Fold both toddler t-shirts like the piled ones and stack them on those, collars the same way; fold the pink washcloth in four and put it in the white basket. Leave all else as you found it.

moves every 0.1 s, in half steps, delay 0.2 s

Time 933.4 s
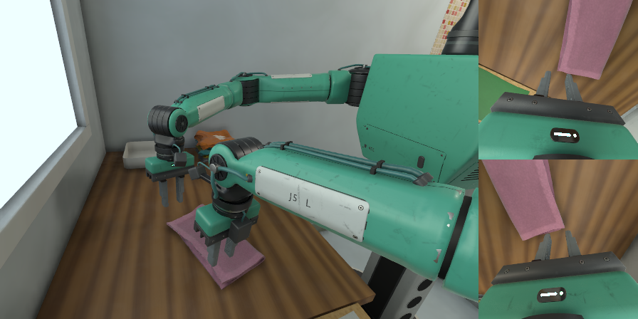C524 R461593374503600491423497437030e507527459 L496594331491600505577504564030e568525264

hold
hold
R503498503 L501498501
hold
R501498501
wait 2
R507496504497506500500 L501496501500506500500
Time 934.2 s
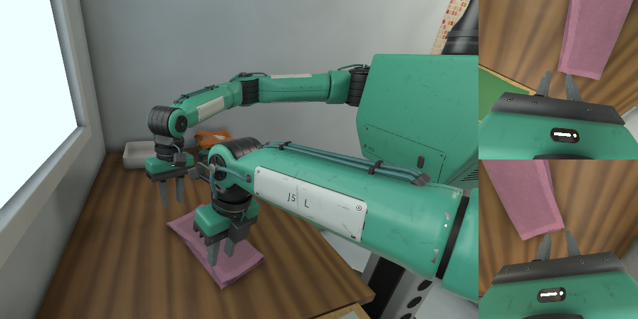C524 R461593375503600491423497437030e507527459 L496594331491600505577504564030e568525264

R510494510497514500503 L500494500500512500500
R513494513497518500500e500496514 L500494500499516501500
R515494513499518499500 L501494499499516501503
R518492513497520497500 L501494499499518499500
R520492511496522499500 L501494499499520499500
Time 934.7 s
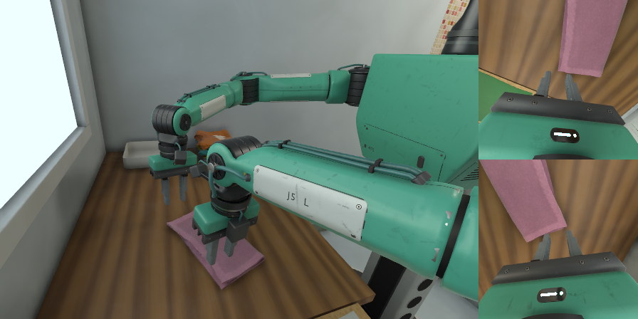C524 R463593377502599489416496446033e507526464 L496593331492600505583504556033e568524264

R520494511496524499500 L500494500499522501500
R520494511496524499504 L501494499499522501500
R524494510496526499500 L501494499500522500500
R527494510496528499500 L501496499500524500500
R527496510496530499500 L501496499499524501500e496496504
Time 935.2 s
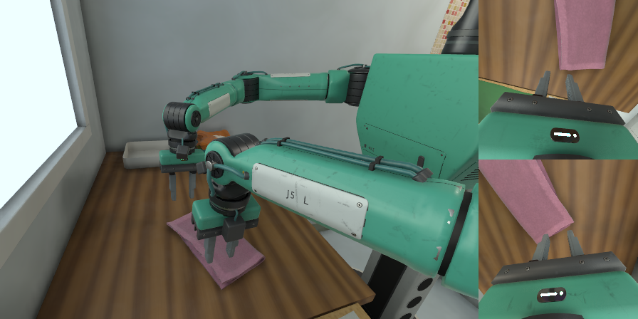C524 R468591380501599485406495466037e508526471 L496592330493600506592504538033e568524264

R527496510496530499503 L501496499499526501503
R531496509496530499500e504496521 L501496501499526501500
R532498507494530500500 L503498500497528500503
R537498503494532500500 L503496500497528500500
R541498499494532503500 L501496499500528500500e496494504
